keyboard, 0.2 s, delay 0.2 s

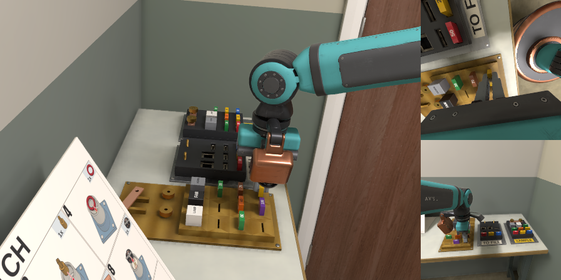R 136 471 728, 0 100 0, 100 0 -4, 8. Camera 521, 3 46 89, 100 -7 0

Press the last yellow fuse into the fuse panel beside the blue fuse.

> a4 r6 w10 e13 x8
